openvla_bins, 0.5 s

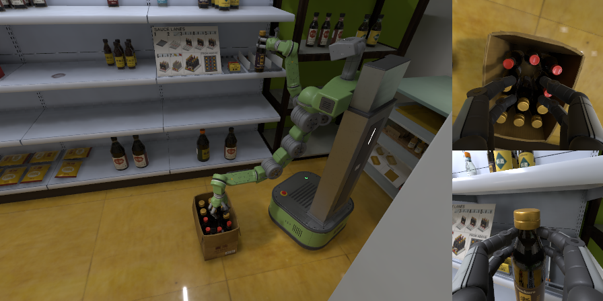R 222 -681 1505, -51 -51 70, 86 -28 42, 24, tips 19 -20 145, 18 21 145, -18 34 146, -18 -31 146. L -40 363 1418, -2 80 60, -90 25 -36, 38, tips 19 27 147, 18 -27 147, -18 -27 147, -18 27 147. Base. Camera 1489, 3 -80 -60

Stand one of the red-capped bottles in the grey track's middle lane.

128 128 128 128 128 128 20 128 128 128 128 128 128 128 128 128 128 128 128 127 147 120 127 151 146 77 128 128 128 128 128 128 128 128 128 128 128 128 128 128 128
